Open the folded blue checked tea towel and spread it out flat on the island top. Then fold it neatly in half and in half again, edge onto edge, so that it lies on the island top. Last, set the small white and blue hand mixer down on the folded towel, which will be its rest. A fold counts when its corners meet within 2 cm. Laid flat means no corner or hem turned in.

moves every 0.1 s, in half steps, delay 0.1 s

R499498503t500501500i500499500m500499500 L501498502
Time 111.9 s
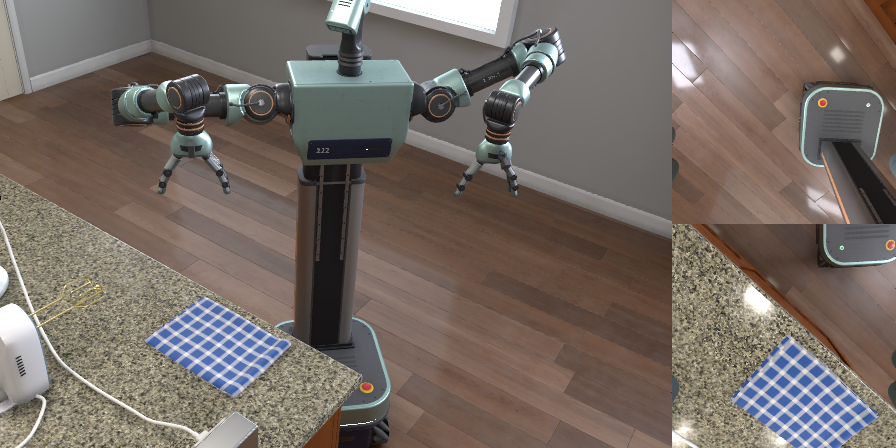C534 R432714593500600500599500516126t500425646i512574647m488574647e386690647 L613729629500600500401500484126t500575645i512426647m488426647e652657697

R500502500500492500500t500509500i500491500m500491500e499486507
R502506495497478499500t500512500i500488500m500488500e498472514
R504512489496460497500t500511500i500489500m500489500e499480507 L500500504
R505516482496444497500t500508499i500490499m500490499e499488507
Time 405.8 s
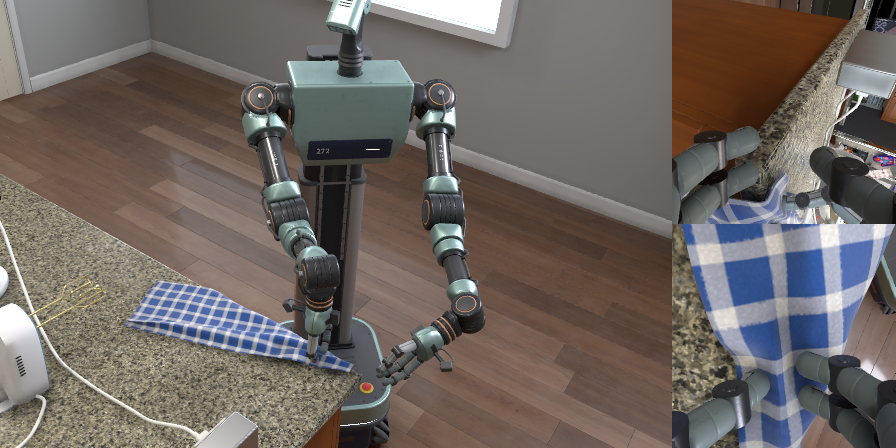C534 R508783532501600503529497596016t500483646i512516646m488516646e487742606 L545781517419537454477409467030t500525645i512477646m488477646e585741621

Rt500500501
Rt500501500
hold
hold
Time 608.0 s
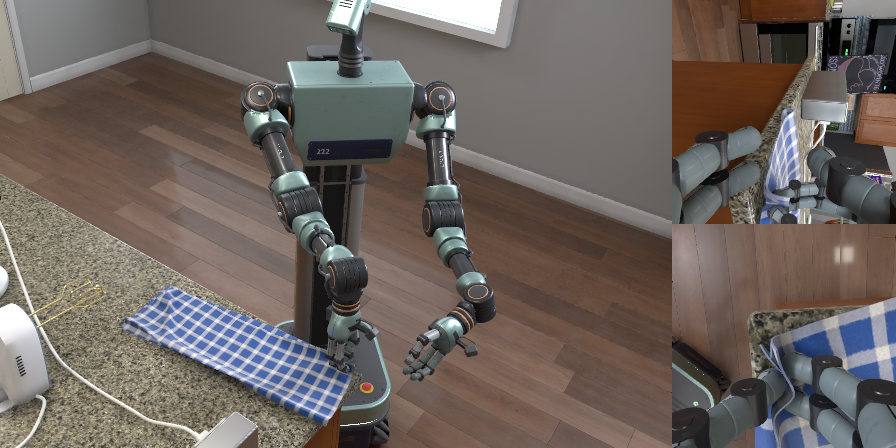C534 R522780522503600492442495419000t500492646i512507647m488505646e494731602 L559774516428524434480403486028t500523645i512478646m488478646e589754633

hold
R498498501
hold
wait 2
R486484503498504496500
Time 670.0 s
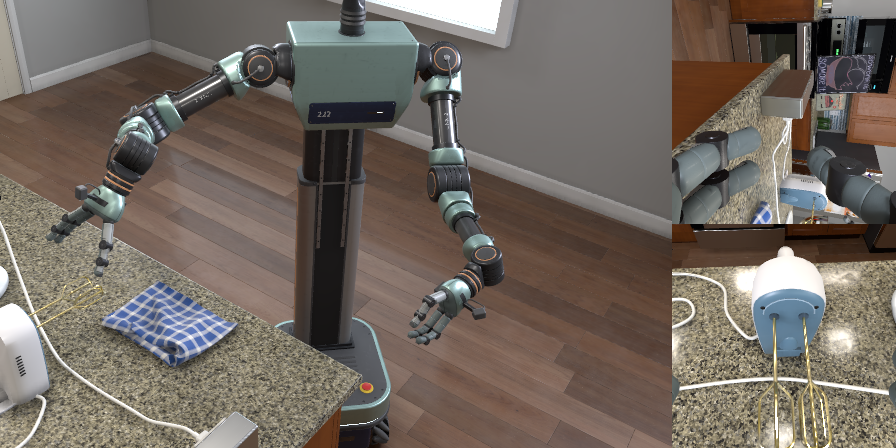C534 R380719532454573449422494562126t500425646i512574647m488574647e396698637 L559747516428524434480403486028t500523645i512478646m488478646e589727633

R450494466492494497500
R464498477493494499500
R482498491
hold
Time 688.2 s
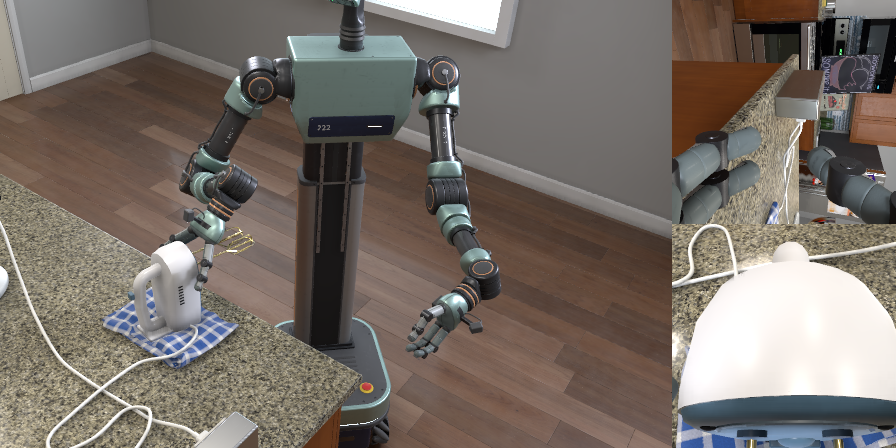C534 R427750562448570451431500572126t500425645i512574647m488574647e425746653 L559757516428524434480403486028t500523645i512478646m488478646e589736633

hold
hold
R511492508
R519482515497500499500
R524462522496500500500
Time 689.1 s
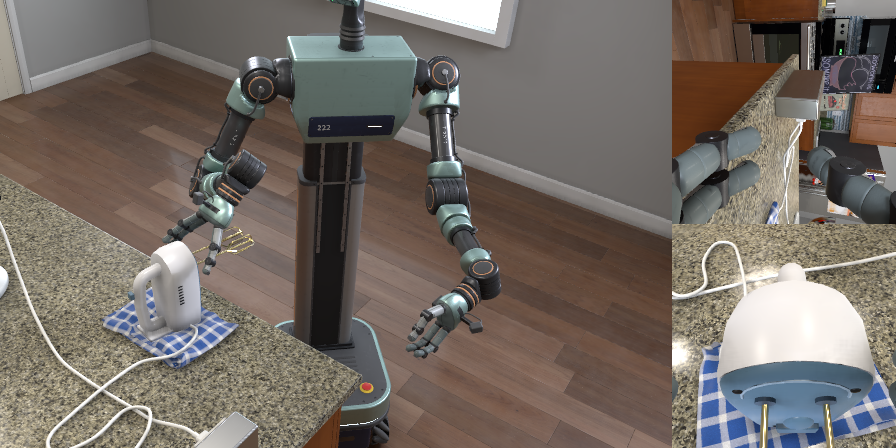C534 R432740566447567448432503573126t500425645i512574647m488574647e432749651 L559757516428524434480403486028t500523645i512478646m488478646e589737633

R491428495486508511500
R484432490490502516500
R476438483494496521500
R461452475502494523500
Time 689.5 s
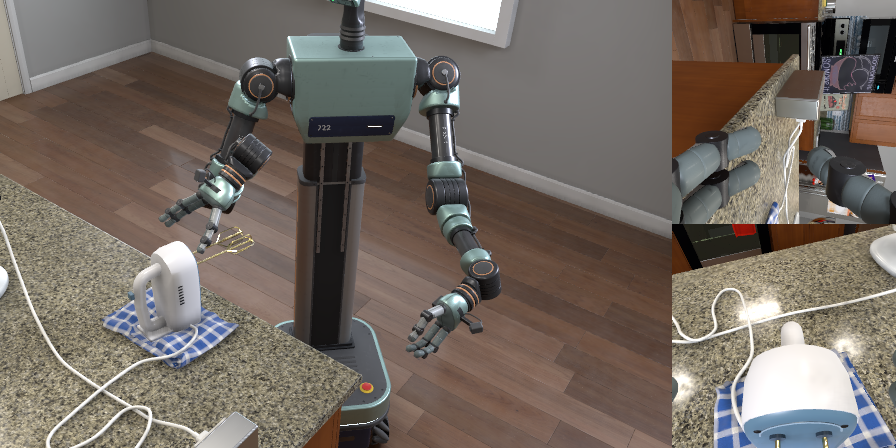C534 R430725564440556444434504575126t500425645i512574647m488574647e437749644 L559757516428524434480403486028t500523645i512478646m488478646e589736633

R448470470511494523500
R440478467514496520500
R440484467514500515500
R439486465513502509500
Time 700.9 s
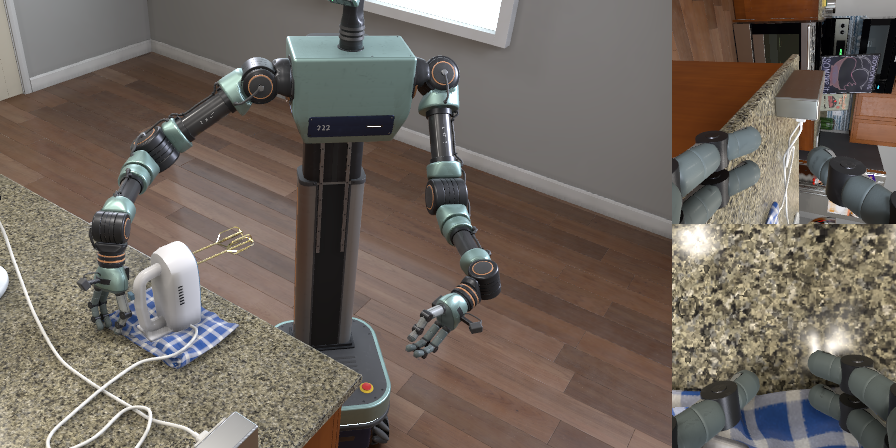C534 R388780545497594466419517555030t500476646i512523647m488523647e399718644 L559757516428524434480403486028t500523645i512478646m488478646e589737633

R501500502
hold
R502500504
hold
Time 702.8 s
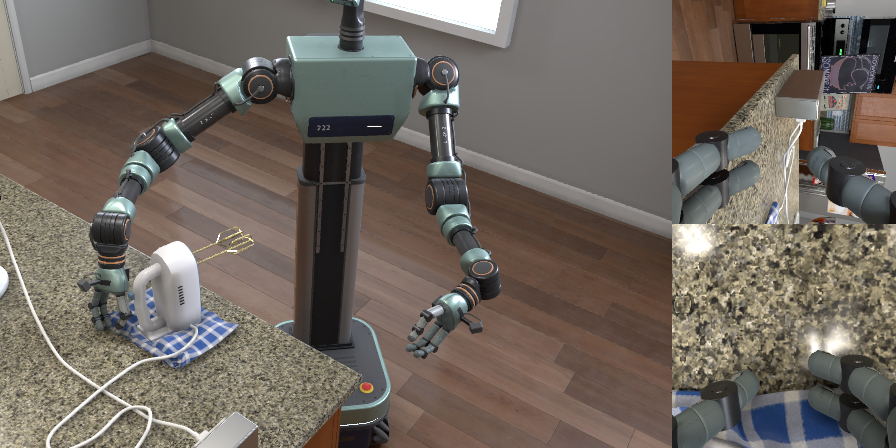C534 R388781545497594466419517555029t500476646i512523647m488522646e399718645 L559757516428524434480403486028t500523645i512478646m488478646e589737633

R497498512
R497498512
R497498512
Rm500504501
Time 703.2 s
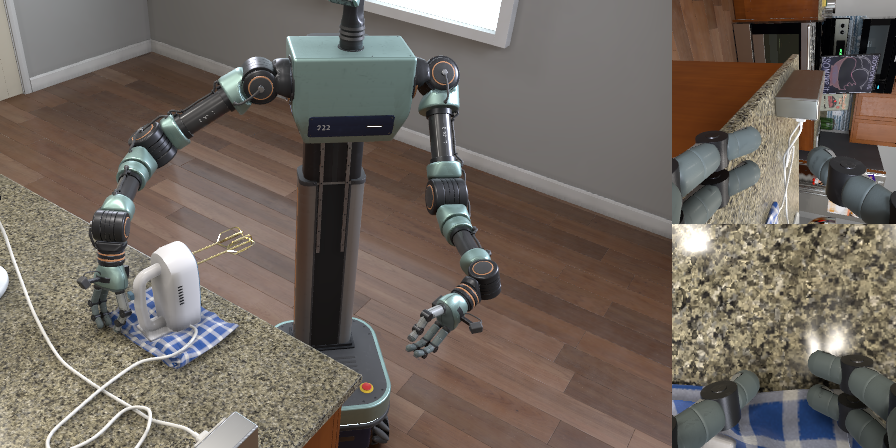C534 R387781548497594466418517555029t500476646i512523647m488522646e397716647 L559757516428524434480403486028t500523645i512478646m488478646e589737633

hold
hold
R502496504500498500500m500505501
R500492504
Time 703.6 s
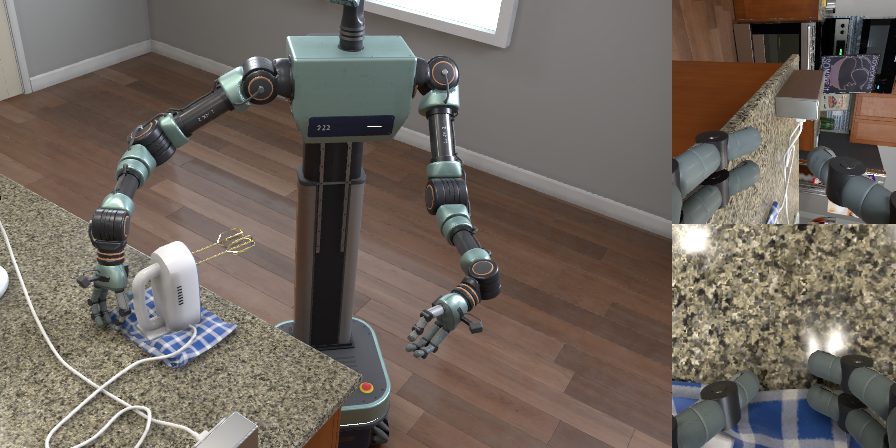C534 R387781548497594466418517555029t500476646i512523647m488522646e396715647 L559757516428524434480403486028t500523645i512478646m488478646e589737633

R499486503
R498478501
R496468495498500501500m500499500
R492462488m500497500
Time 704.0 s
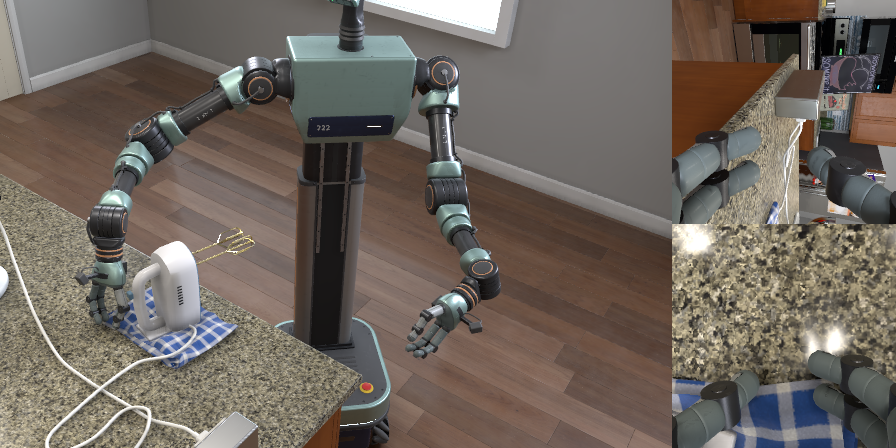C534 R386778548497594466418517555031t500476646i512523647m488526647e395713647 L559757516428524435480403486028t500523645i512478646m488478646e589737633

R486458480
R480456477
R478456477m500499499
R479462479
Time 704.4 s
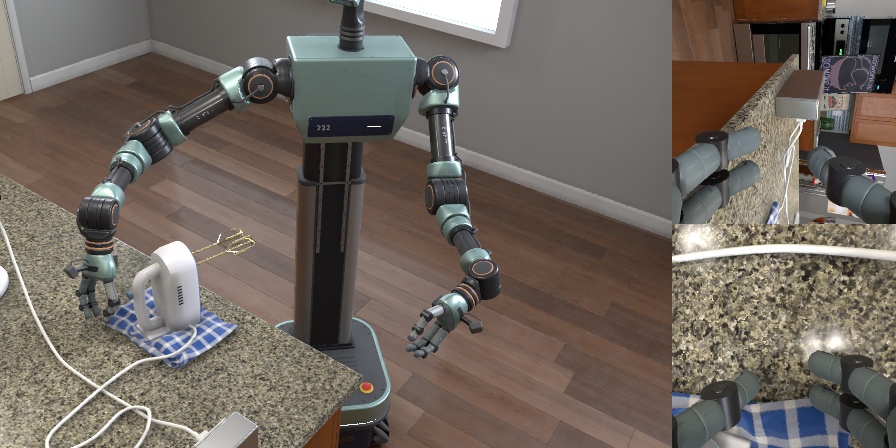C534 R383769543497594466418517555030t500476646i512523647m488523647e395712643 L559757516428524434480403486028t500523645i512478646m488478646e589737633

R488476488
hold
hold
hold
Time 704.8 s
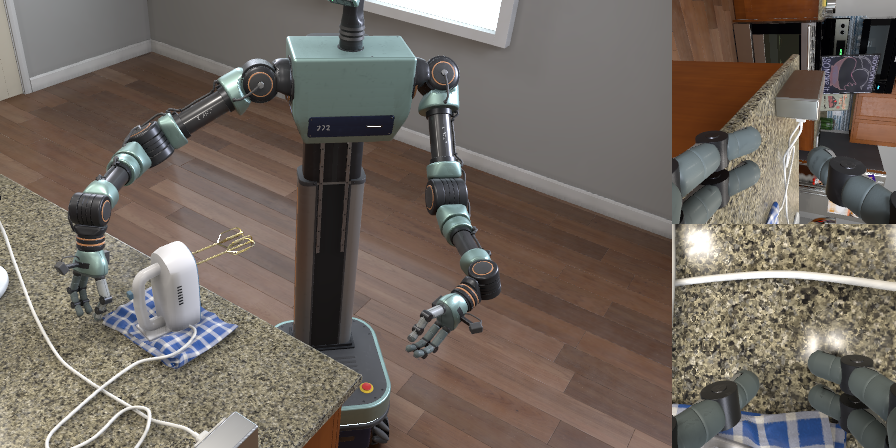C534 R380766541497594466418517555030t500476646i512523647m488523646e397712639 L559757516428524434480403486028t500523645i512478646m488478646e589737633

hold
R506510504
R510524506500502500500
R516536510
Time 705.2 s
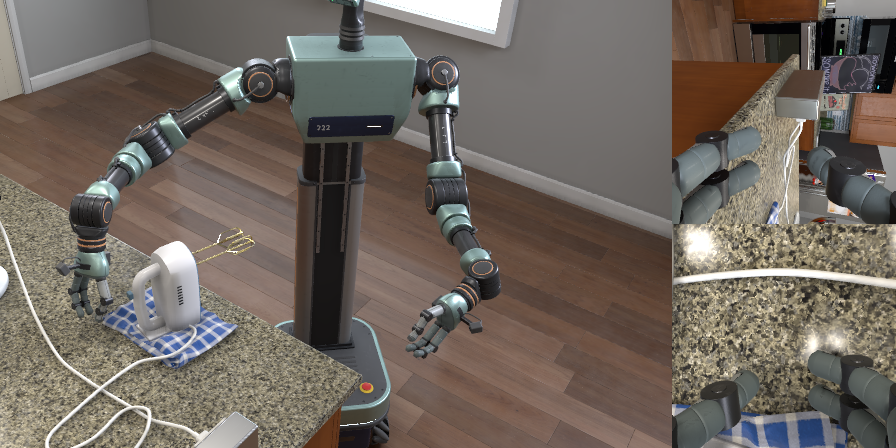C534 R381768541497594466418517555030t500476646i512523647m488523646e397712640 L559757516428524434480403486028t500523645i512478646m488478646e589737633

R518542514
R515542513
R511536513
R507528510
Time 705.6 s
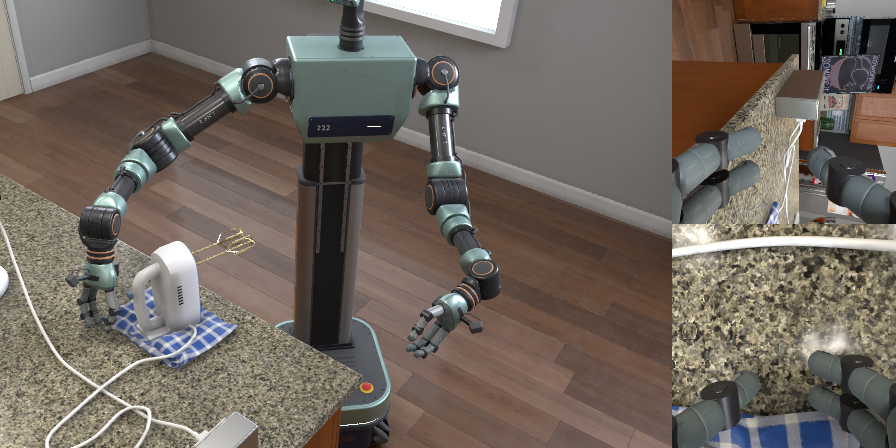C534 R384777543497594466419517555030t500476646i512523647m488523646e399716641 L559757516428524434480403486028t500523645i512478646m488478646e589737633

R505516506
R503508507
R505504511
R503500512
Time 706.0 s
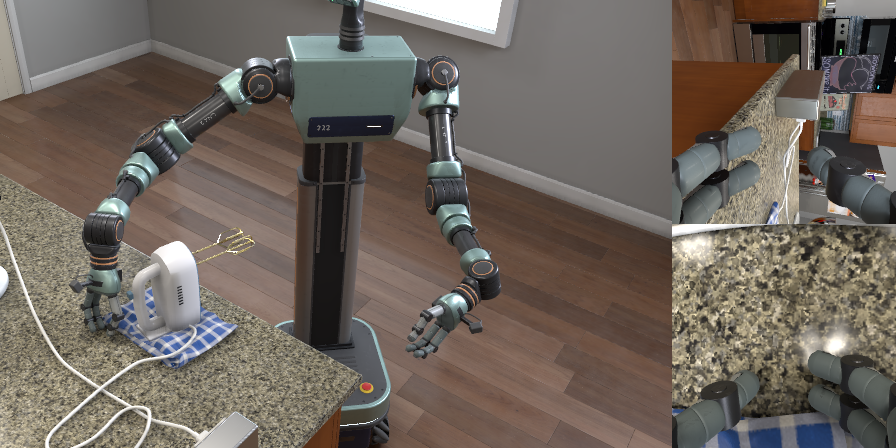C534 R384781544497594466419517555030t500476646i512523647m488523646e400718642 L559757516428524434480403486028t500523645i512478646m488478646e589737633

R503496512
R503496514m500501501
R503496516
R503496516
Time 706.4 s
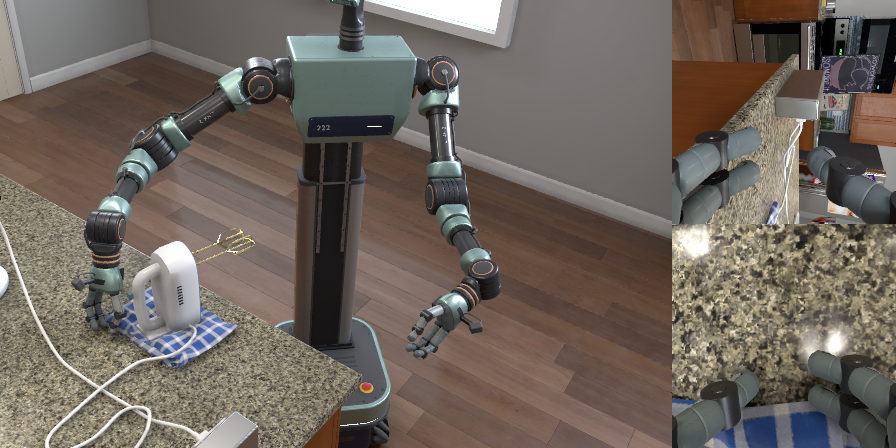C534 R385781546496594466419517555030t500476646i512523647m488523646e398717645 L559757516428524434480403486028t500523645i512478646m488478646e589737633

R503498514
R502498513
R503498512m500501500
hold
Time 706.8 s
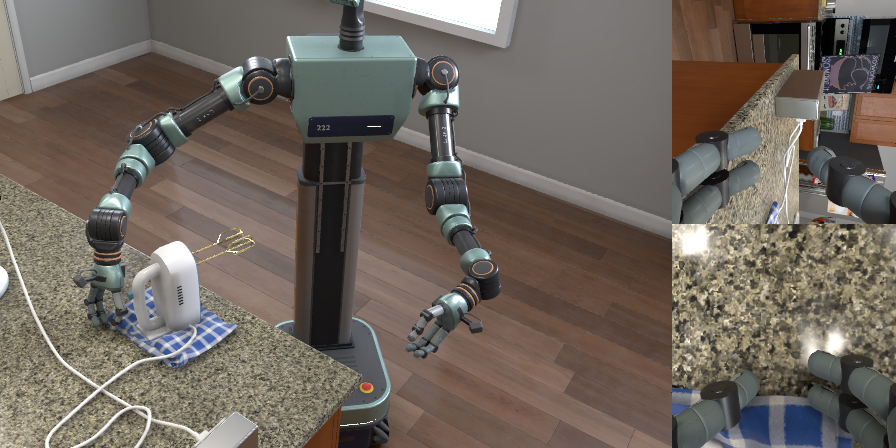C534 R385781548497594466419517555029t500476646i512523647m488522647e396715647 L559757516428524434480403486028t500523645i512478646m488478646e589737633

hold
R502496504
hold
Rm500502500
R501494506
R500492509
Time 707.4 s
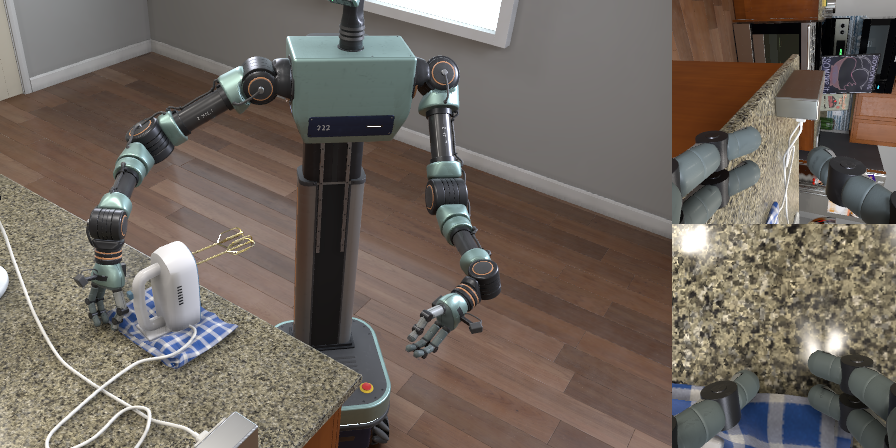C534 R385781549497594466419517555030t500476646i512523647m488523646e395714648 L559757516428524434480403486028t500523645i512478646m488478646e589737633

R498488510m500500501
R499486507m500499500
R497480504
R498474501
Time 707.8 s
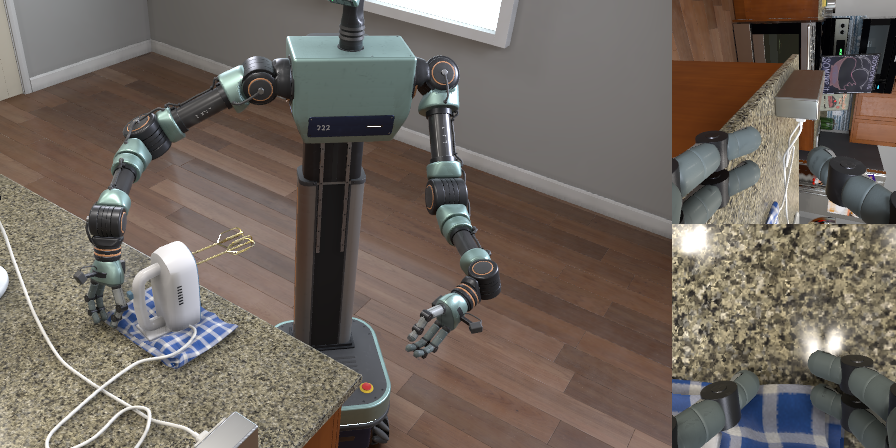C534 R385779550497594466419517555030t500476646i512523647m488524647e393711649 L559757516428524434480403486028t500523645i512478646m488478646e589737633

R493466495
R489458486
R483452475
R480450468
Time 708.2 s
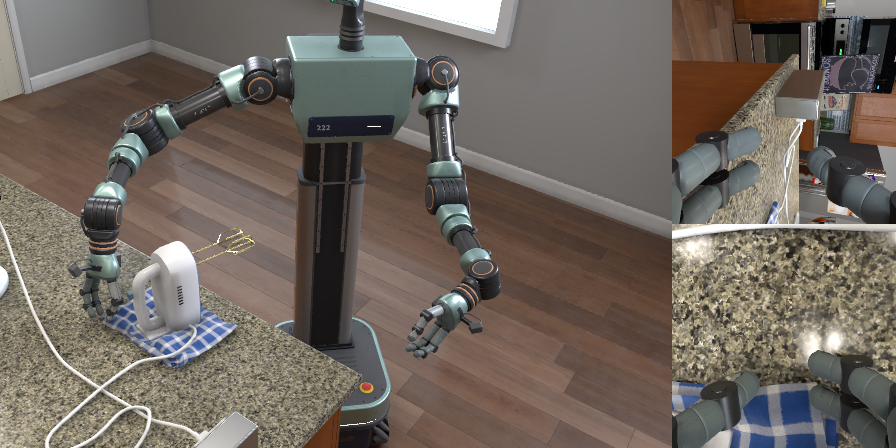C534 R383773548497594466419517555030t500476646i512523647m488523647e392708647 L559757516428524434480403486028t500523645i512478646m488478646e589737633

R479450461
R480456463
R488472479
hold
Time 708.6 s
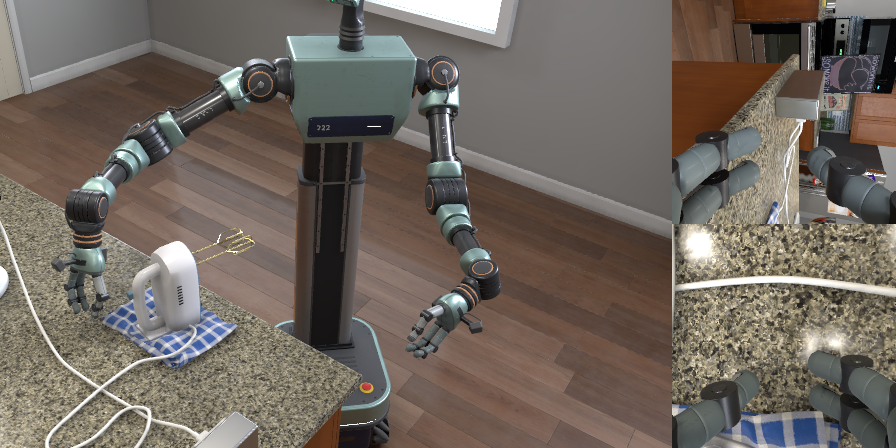C534 R378763540497594466419518555030t500476646i512523647m488523647e397711638 L559757516428524434480403486028t500523645i512478646m488478646e589737633

hold
hold
hold
hold
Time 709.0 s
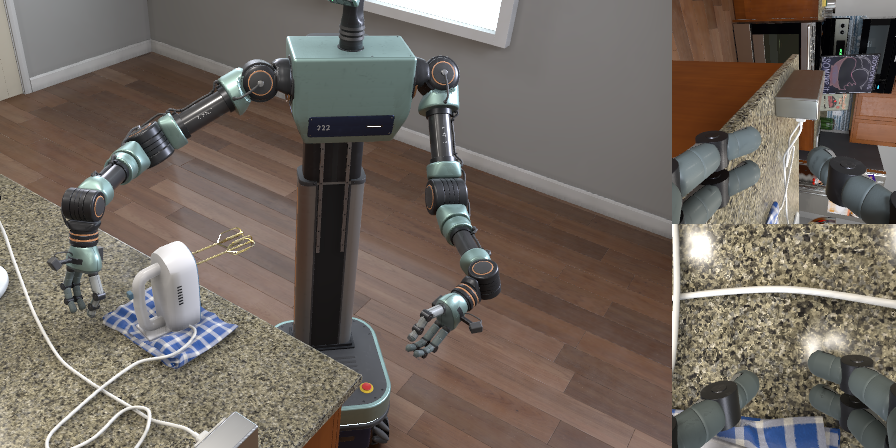C534 R377762539497594466419517555030t500476646i512523647m488523647e397711637 L559757516428524434480403486028t500523645i512478646m488478646e589737633

R503498501
R504498503
hold
hold
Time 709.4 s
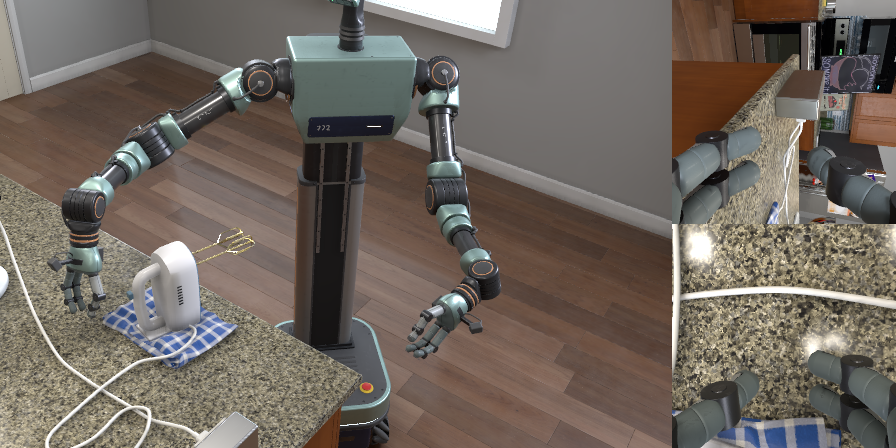C534 R378762539497594466419517555030t500476646i512523647m488523647e398711637 L559757516428524434480403486028t500523645i512478646m488478646e589737633

hold
R507510514
R512524530
R516538546
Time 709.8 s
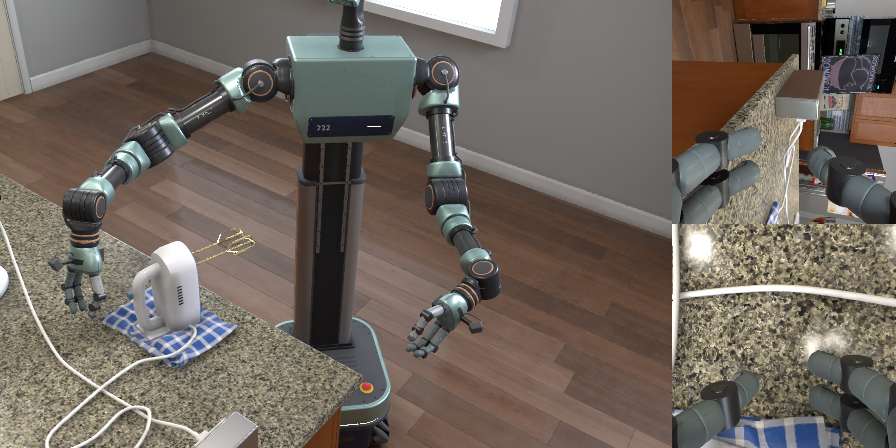C534 R378763540497594466419517555030t500476646i512523647m488523647e397711638 L559757516428524434480403486028t500523645i512478646m488478646e589737633

R517546554
R521546552
R520542546502498499500
R516534532
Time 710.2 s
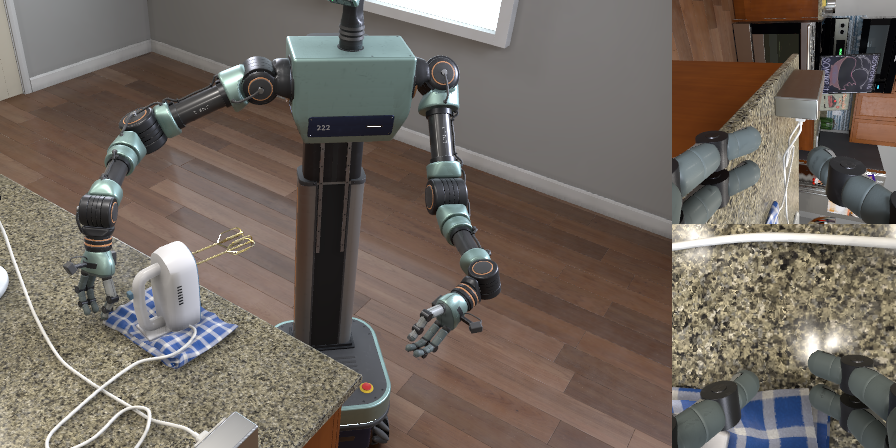C534 R381773550496594466419517555030t500476646i512523647m488523647e391706649 L559757516428524435480403487028t500523645i512478646m488478646e589737633

R512524521500500500500
R508516512
R503510507
R502504504
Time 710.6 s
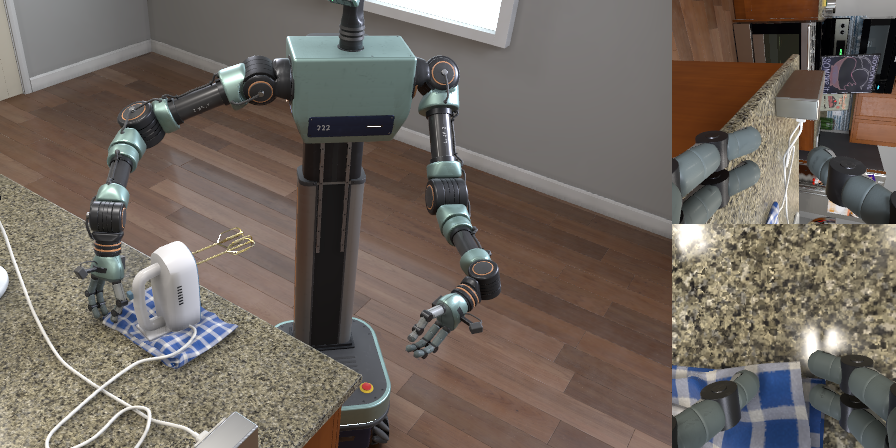C534 R384780554496594466418517555030t500476646i512523647m488523647e390705652 L559757516428524435480403486028t500523645i512478646m488478646e589736633

R502502504
R501500502
R502500499
R502500495m500501501
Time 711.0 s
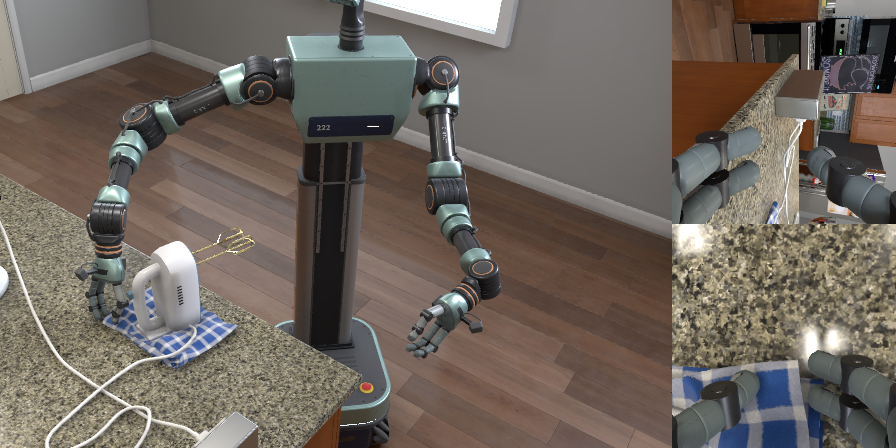C534 R384781554496594466418517555029t500476646i512523647m488522646e391706652 L559757516428524434480403486028t500523645i512478646m488478646e589736633

R501500493
R500500491m500502501
R501500493
R501500497
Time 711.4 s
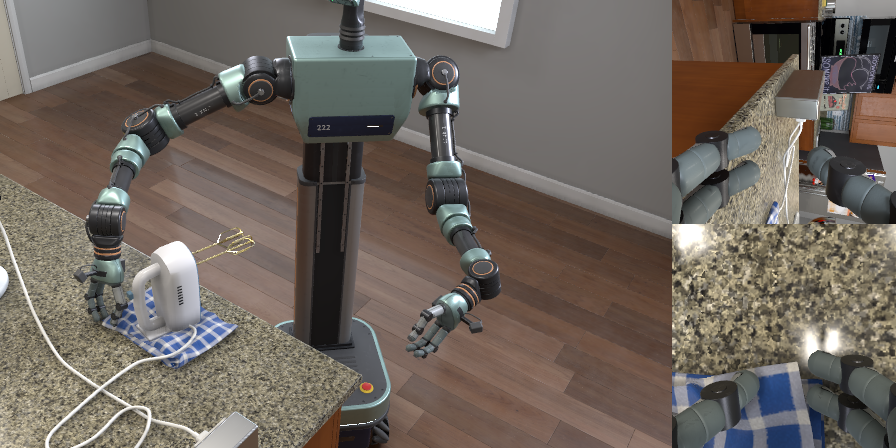C534 R384781552497594466418517555029t500476646i512523647m488522646e392710650 L559757516428524434480403486028t500523645i512478646m488478646e589736633

R500500500m500503501
hold
Rm500504502
R501498502
hold
